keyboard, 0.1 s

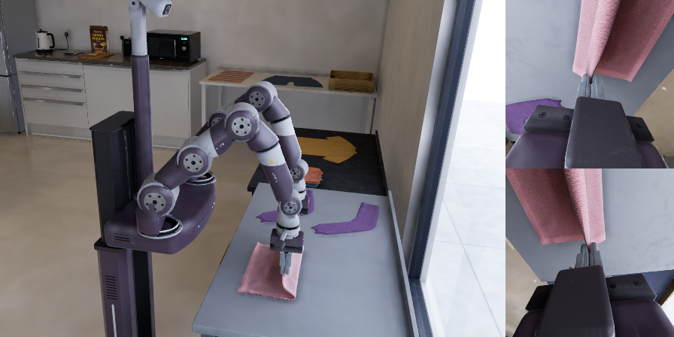R 126 805 1216, 0 100 0, 99 0 -15, 5. L 171 806 1470, 0 100 0, -99 0 16, 5. Base. Camera 1723, 1 37 93, 100 -4 0

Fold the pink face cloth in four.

R> a17 f8 w3 L> a17 f9 w3
